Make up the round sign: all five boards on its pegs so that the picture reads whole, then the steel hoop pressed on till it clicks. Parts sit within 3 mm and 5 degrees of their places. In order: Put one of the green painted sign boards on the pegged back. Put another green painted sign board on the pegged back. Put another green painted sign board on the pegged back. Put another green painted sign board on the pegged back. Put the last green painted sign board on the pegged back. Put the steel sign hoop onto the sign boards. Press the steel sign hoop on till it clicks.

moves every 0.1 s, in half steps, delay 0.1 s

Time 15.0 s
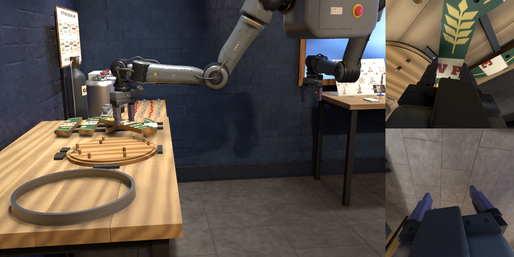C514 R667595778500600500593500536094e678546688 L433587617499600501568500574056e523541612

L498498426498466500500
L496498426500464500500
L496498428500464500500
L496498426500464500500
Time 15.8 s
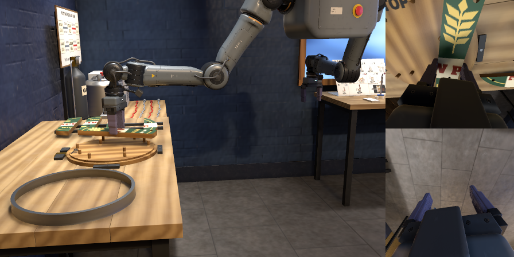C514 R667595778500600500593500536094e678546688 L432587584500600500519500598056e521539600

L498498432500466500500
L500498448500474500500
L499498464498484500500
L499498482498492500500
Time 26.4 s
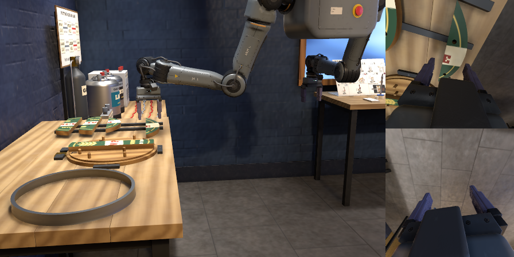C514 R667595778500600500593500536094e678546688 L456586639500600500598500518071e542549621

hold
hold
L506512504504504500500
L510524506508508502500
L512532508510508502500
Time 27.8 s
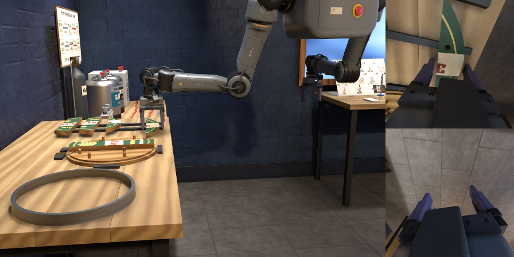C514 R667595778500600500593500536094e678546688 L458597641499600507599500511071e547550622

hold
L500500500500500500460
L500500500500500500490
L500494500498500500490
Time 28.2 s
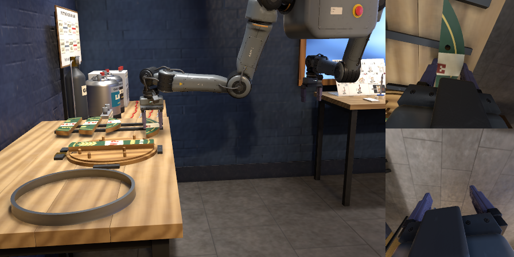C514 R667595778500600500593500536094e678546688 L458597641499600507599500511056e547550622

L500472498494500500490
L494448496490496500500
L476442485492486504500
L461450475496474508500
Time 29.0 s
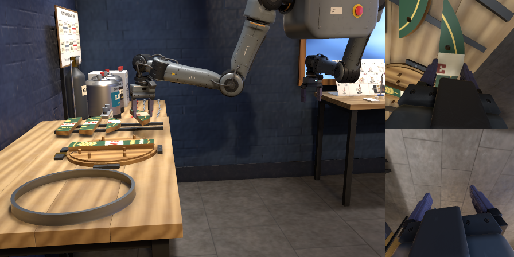C514 R667595778500600500593500536094e678546688 L448583633492600501592507538056e539548619

L463494463502462504500
L465496461502462502500
L467498461504464500500
L469498463504464500500
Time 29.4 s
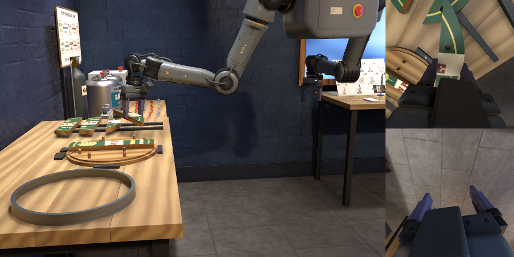C514 R667595778500600500593500536094e678546688 L439582625490600501577507564056e534546615

L471500463502464500500
L475502461502464500500
L479502459502462498500
L483504461502462496500
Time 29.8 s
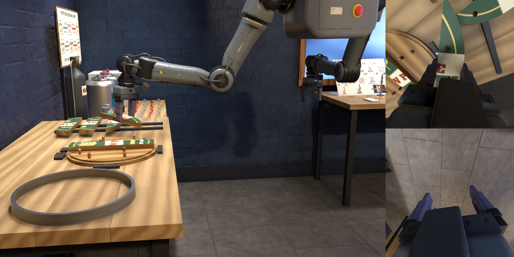C514 R667595778500600500593500536094e678546688 L433582616490600501556505583056e528544612

L485504464502464496500
L487504462502464496500
L489506462502464496500
L491508462500464496500
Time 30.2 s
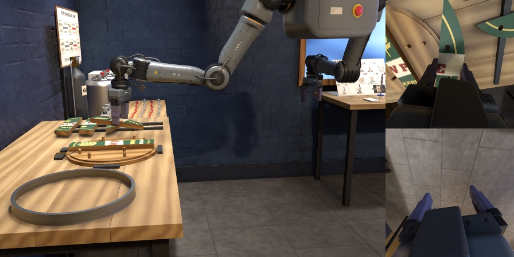C514 R667595778500600500593500536094e678546688 L430583608494600501530501595056e524541609

L493508464500464494500
L495508464500464494500
L495506466500466494500
L497506470500472494500
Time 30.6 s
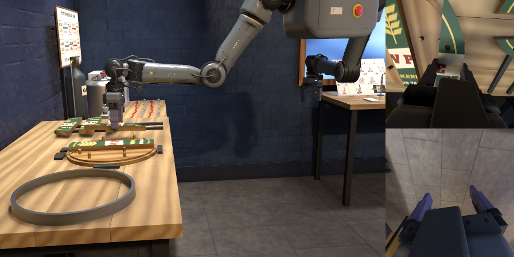C514 R667595778500600500593500536094e678546688 L429586600498600500502500600056e520539606

L499504482500484498500
L500500494500494500500
hold
hold
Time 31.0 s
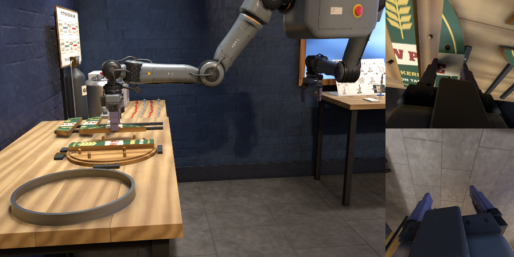C514 R667595778500600500593500536094e678546688 L429586596500600500491500600056e518537605

hold
hold
L500510502500502500500
L500520502
L500522500
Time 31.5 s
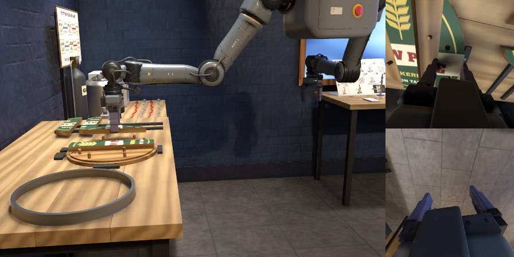C514 R667595778500600500593500536094e678546688 L428588597500600500492500600056e518537605

L500518500
L498516500
L500516500
L500516500
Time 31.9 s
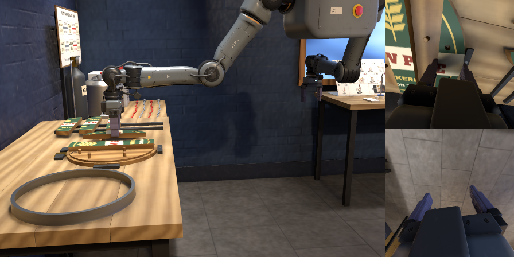C514 R667595778500600500593500536094e678546688 L428592597500600500492500600056e518537605

L500516500
hold
hold
hold
L500502500498500500516
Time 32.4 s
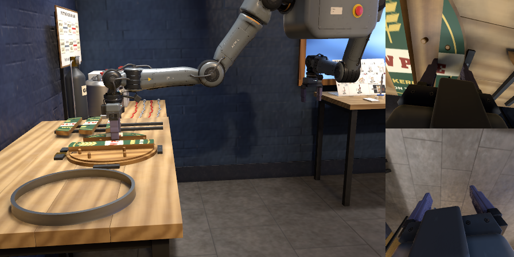C514 R667595778500600500593500536094e678546688 L428594597500600500492500600056e518537605

hold
hold
hold
hold
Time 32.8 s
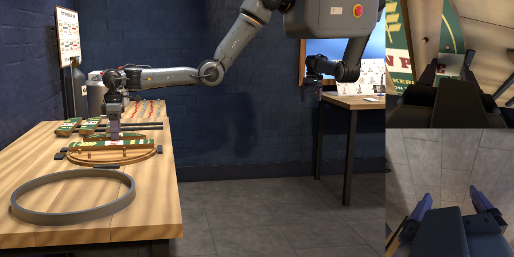C514 R667595778500600500593500536094e678546688 L428595597500600500492500600067e518537605

hold
L500496500
L500474502
L498454506500496500500
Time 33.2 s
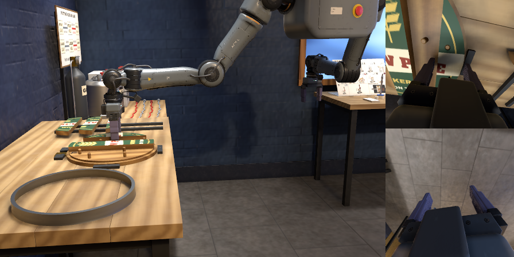C514 R667595778500600500593500536094e678546688 L428594597500600499492501600072e518537605

L495458522500482500500
L493474540500470500500
L491488548502466500500
L491494548502464500500
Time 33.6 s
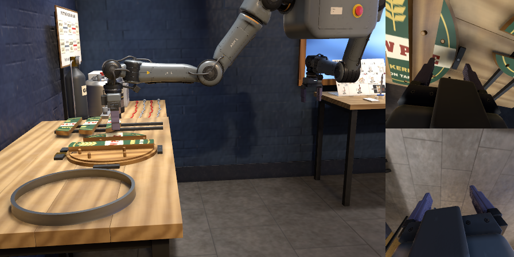C514 R667595778500600500593500536094e678546688 L427586603500600499476501597072e517537606

L491496548500464500500
L491496548500464500500
L491498548500464500500
L491496548500464500500
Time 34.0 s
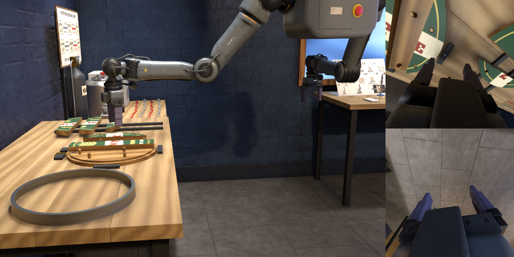C514 R667595778500600500593500536094e678546688 L425585613500600500450500587072e515535611

L491496546500464500500
L491496546500466500500
L491496548500466500500
L491496548500464500500
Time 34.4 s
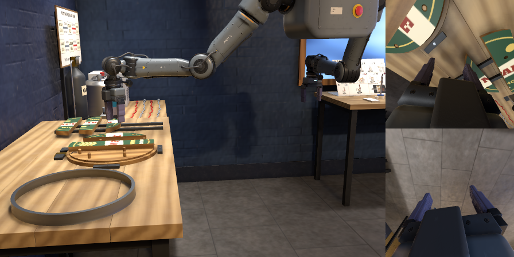C514 R667595778500600500593500536094e678546688 L423584624500600500428500570072e511531616

L491496546500464500500
L491496546500464500500
L491496548500464500500
L491496548500466500500
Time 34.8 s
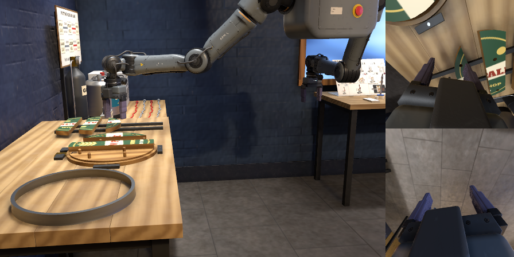C514 R667595778500600500593500536094e678546688 L421584634500600500411501547072e508527623

L491496548500466500500
L491496548500464500500
L491496548500464500500
L491496546500464502500
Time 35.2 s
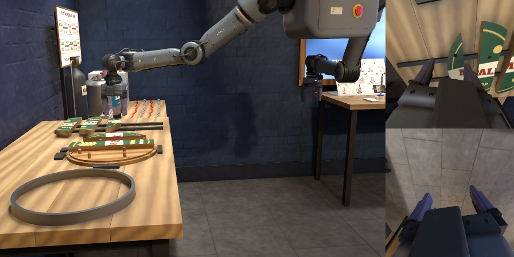C514 R667595778500600500593500536094e678546688 L419583645501600500402501520072e504520630

L491496546500466502500
L493496544500468500500
L493496534500476500500
L493498522500484500500
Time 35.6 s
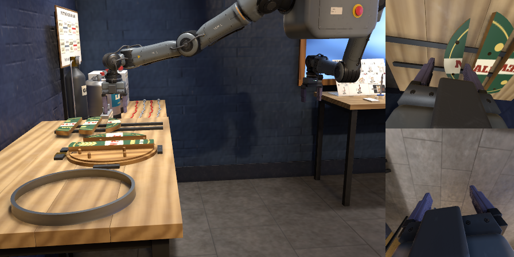C514 R667595778500600500593500536094e678546688 L417582655500600500400500495072e500510638

L498500510502492500500
hold
L502500500500500500500
hold
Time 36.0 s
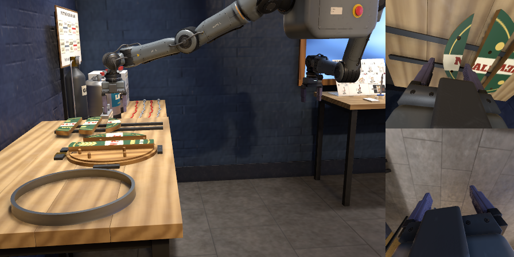C514 R667595778500600500593500536094e678546688 L417582657500600500401500490072e499507639

L500502500
R500510500e500510500 L500510500e500510500
R500522500e500522500 L500520500e500522500
R500524498e500526500 L500524500e500528500
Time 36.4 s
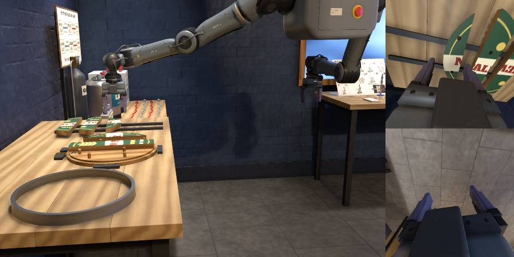C514 R667597778500600500593500536094e678547688 L417583657500600500401500489072e499508639

R500516500e500518500 L500516500e500518500
hold
hold
hold
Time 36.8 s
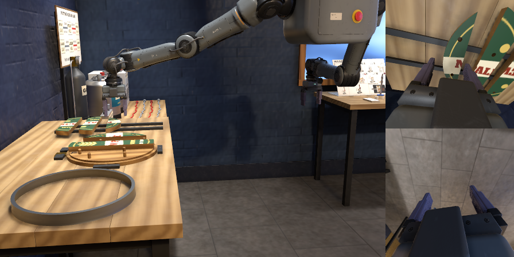C514 R667599778500600500593500536094e678551688 L417586657500600500401500490072e499512639

hold
L494484500500498500500
L488464500500496500500
L486460500500494502500
L490466502
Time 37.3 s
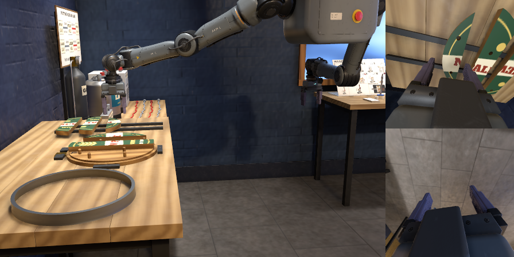C514 R667599778500600500593500536094e678551689 L416582657500600500401500488072e498510639

L496482500
hold
L500500500
hold
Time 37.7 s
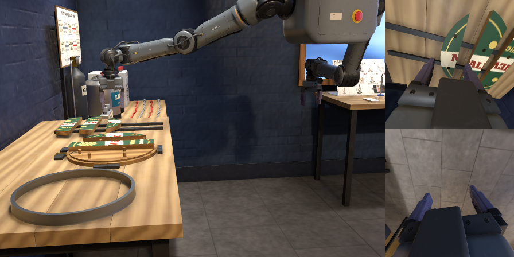C514 R667599778500600500593500536094e678551689 L414578657500600500401500486072e497508639

L500502500
R500510500e500510500 L500510500e500508500
R500526500e500526500 L500526500e500524500
R502538498e500538500 L500538500e500538500
R502536498e500540500 L500538500e500538500
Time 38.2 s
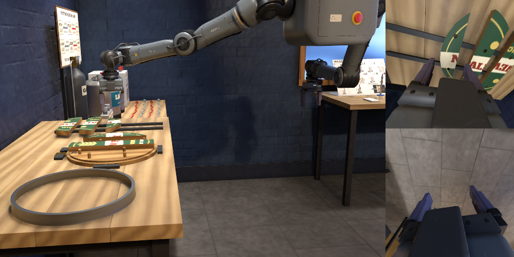C514 R667602778500600500593500536094e678553689 L414581657500600500401500486072e497511639

R500526500e500530500 L500526500e500528500
L500510500e500512500
Le500502500
hold
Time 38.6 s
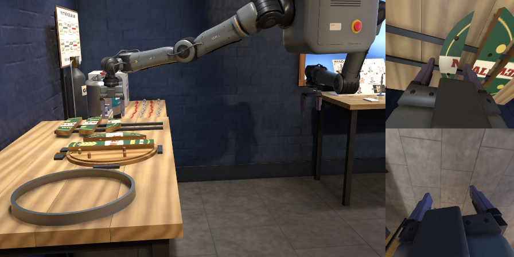C514 R667608778500600500593500536094e678560688 L414586657500600500401500486072e497517639

hold
hold
L500520500
L502540502500498498500
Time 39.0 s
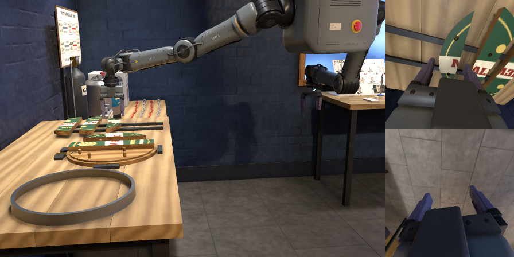C514 R667608778500600500593500536094e678559688 L414587657499600500401500486072e497517639

L502542502
L500532500
L498518498
hold
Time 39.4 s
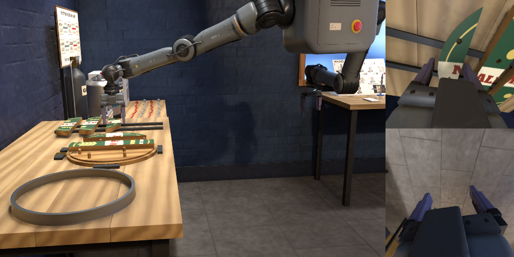C514 R667608778500600500593500536094e678559688 L415595657501600500401501485072e496515639

L500500500
hold
hold
L500500500500500500460
L500500500500500500460
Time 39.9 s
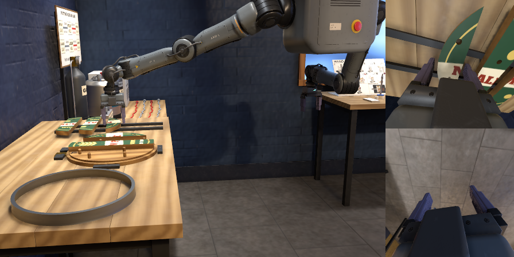C514 R667608778500600500593500536094e678559688 L414595657500600500401500485072e496515638

L500500500500500500460
hold
hold
L500500500500502500460
L500496500500500500490
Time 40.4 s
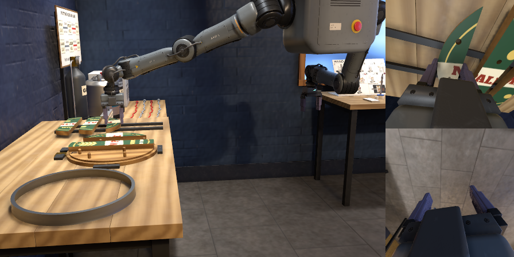C514 R667608778500600500593500536094e678559688 L414595657500600500401500486056e496515638

L500474498498500500490
L496452494498504502490
L489452468500514504500
L484466435500526504500e505536464
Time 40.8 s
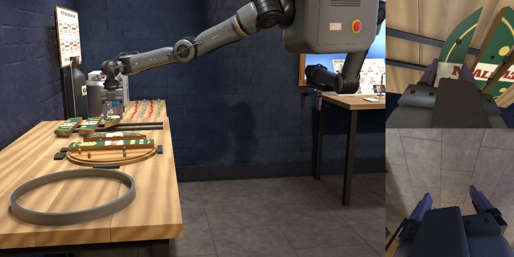C514 R667608778500600500593500536094e678559688 L414589656499600500401499489056e497516639

L485480415500534504500
L487490412500534504500
L491496412500534502500
L495496410498536502500
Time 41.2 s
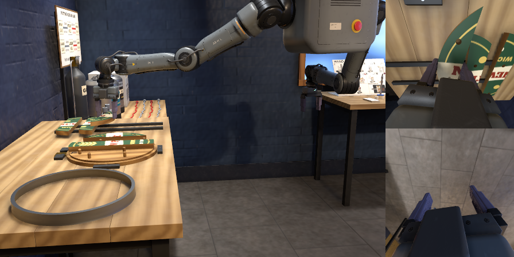C514 R667608778500600500593500536094e678559688 L411585638496600500401496514056e498525630

L497496406498536502500
L501498404498534502500
L503498404498534502500
L505500404496536500500
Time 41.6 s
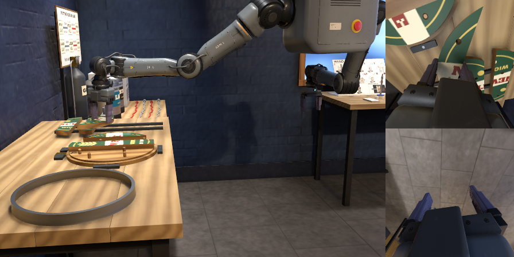C514 R667608778500600500593500536094e678559688 L410584617494600500409495541056e500531618

L509500406496536500500
L511498406498534500500
L515500404498534500500
L519502407496536498500
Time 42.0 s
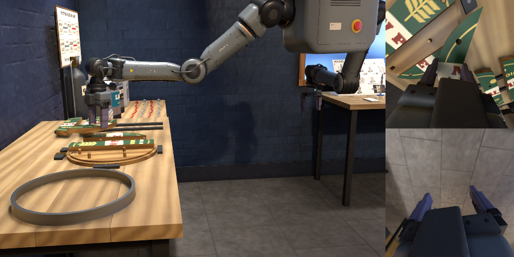C514 R667608778500600500593500536094e678559688 L412584595495600500423496564056e502535607

L523504409496536498500
L525502411498534498500
L529502411498534498500
L531502413498534498500
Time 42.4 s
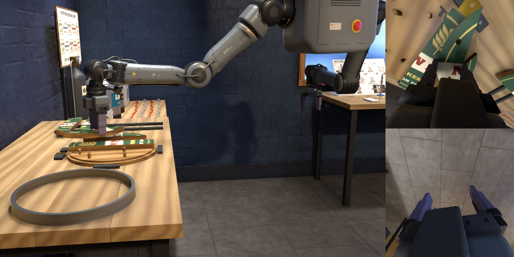C514 R667608778500600500593500536094e678559688 L418585575496600500444498583056e506538597

L535504413500534498500
L535504413500536498500
L537504413498536496500
L539504417498534496500
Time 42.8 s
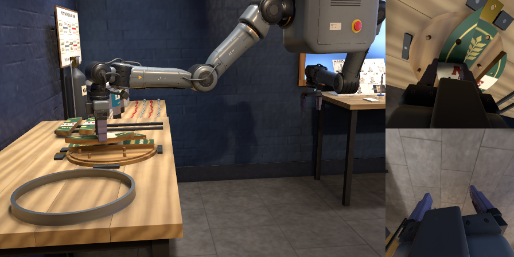C514 R667608778500600500593500536094e678559688 L425586555497600500469499595056e510540589

L538502423500532498500
L534502433500528498500
L519502461500516498500
L504500488
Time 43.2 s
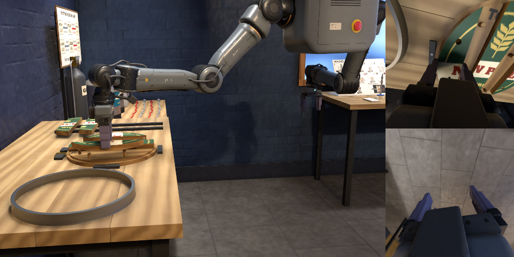C514 R667608778500600500593500536094e678559688 L433586539499600501492499600056e513540581

hold
hold
hold
hold
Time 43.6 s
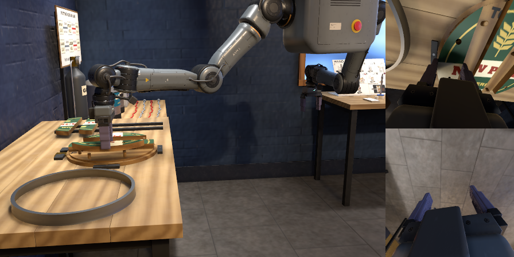C514 R667608778500600500593500536094e678559688 L433586539500600500492500600056e513540580

hold
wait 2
L502508500
L502516502498500500500
L502518502
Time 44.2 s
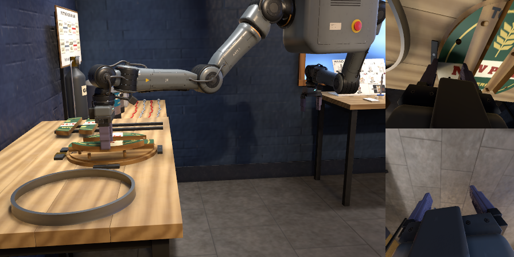C514 R667608778500600500593500536094e678559688 L433587539500600500492500600056e513540581

L500516500
L498514498
L500516500
L500514500
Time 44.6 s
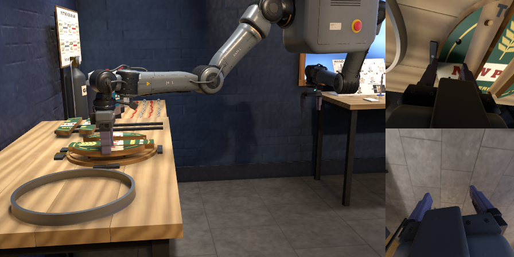C514 R667608778500600500593500536094e678559688 L433591539500600500492500600056e514540581

L500514500
hold
hold
L500500500500500500528
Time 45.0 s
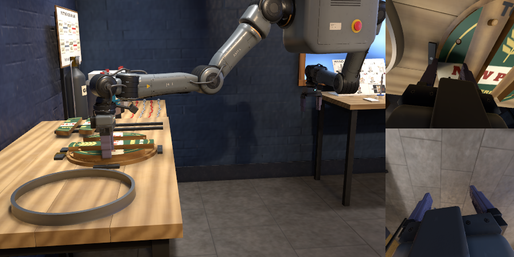C514 R667608778500600500593500536094e678559688 L433594539500600500492500600056e514541581

hold
hold
hold
hold
hold
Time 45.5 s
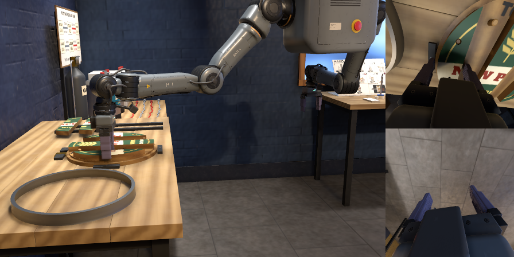C514 R667608778500600500593500536094e678559688 L433594539500600499492500600079e514541581

L498496502
L498476504
L494456512500500502500
L477464543500500510500
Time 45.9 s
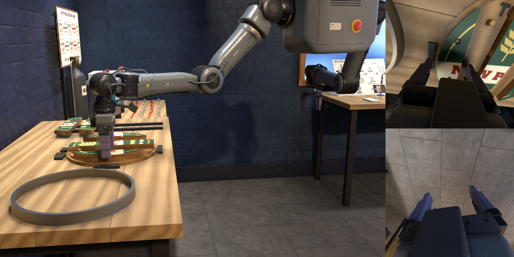C514 R667608778500600500593500536094e678559688 L433592539500600500492500600084e514540581

L462484579499500518500
L455498595499500522500
L453500597497500524500
L451500595497500524500
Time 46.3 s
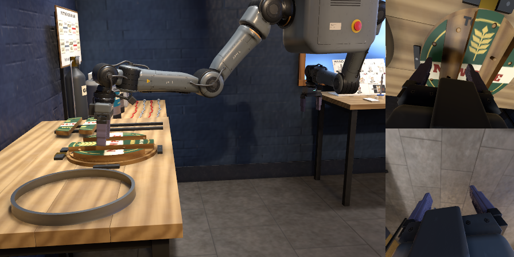C514 R667608778500600500593500536094e678559688 L426587554488599499492500600084e515545589

L451500595499500522500
L451500595499500522500
L453500595497500524500
L453502597497500524500
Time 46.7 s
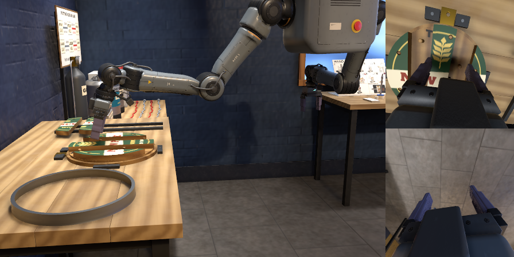C514 R667608778500600500593500536094e678559688 L415586575471596497491500600084e517549601

L453500597499500524500
L451498595499500524500
L453498595497500524500
L453498595497500524500
